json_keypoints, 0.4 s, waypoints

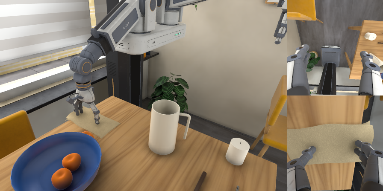R 66 -560 737, -1 0 -100, -100 -1 1, 101, tips 0 -59 145, 12 58 147, -12 59 147. L 665 -79 1104, 0 0 -100, 0 -100 0, 126, tips 0 75 145, 12 -74 147, -12 -74 147. Camera 646 -978 1243, -48 72 -50, 82 57 3
{"right": {"points": [67.4, -559.5, 856.6, 126.6, -559.3, 736.1, 6.1, -560.4, 737.1], "thumb": [0.0, -59.2, 145.4], "index": [11.5, 58.3, 146.6], "middle": [-11.5, 58.5, 146.8]}, "left": {"points": [665.6, -79.4, 1223.7, 665.6, -152.3, 1103.6, 665.4, -6.2, 1103.7], "thumb": [0.0, 75.2, 145.4], "index": [11.5, -74.1, 146.5], "middle": [-11.5, -74.1, 146.5]}}

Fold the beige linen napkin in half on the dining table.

{"right": {"points": [67.1, -559.4, 852.6, 124.9, -558.9, 732.2, 7.4, -560.3, 733.1], "thumb": [0.0, -57.9, 146.3], "index": [11.5, 58.2, 146.0], "middle": [-11.5, 57.8, 146.7]}, "left": {"points": [665.8, -79.9, 1223.5, 665.7, -152.8, 1103.5, 665.6, -6.7, 1103.6]}}
